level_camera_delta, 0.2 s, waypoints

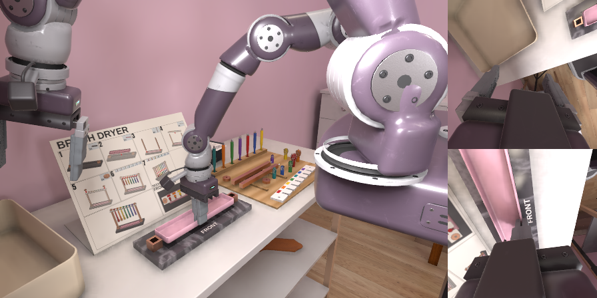R -66 435 650, 1 100 0, 74 -1 -67, 2. L -278 167 390, -25 97 3, 95 24 18, 94. Base. Camera 486, 0 35 94, 100 1 0

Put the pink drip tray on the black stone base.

R500507500499499501498 L500500500500500500500 B500500500
